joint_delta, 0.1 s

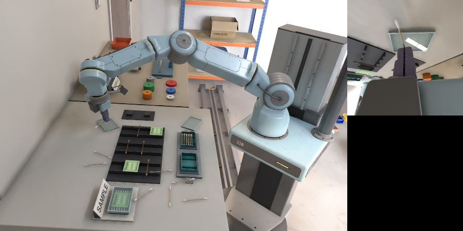R joints -121 -67 -127 56 -85 104 -48, 551 -429 43, -18 -1 -98, 0 -100 1, 1. Torso joints 536. Camera 1060 328 639, -64 -54 -54, -67 74 5

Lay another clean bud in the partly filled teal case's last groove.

R550545544633513451545499
